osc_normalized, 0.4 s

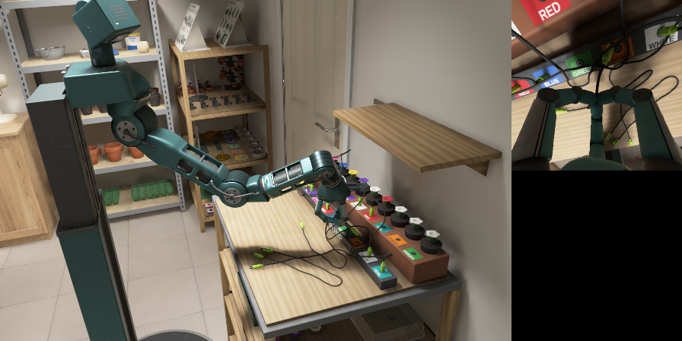R 624 -188 95, 5 -1 -100, -77 -63 -3, 0, tips 0 -10 137, 7 4 137, -6 3 137. Base. Camera 115 -1185 808, 23 87 -43, 96 -28 -5

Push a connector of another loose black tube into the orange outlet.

[-0.088, 0.035, 0.012, -0.002, -0.014, 0.014, 1.00, 0.000, 0.000, 0.000, 0.000, 0.000, 0.000, 0.000, 0.000, 0.000, 0.000, 0.000, 0.000]
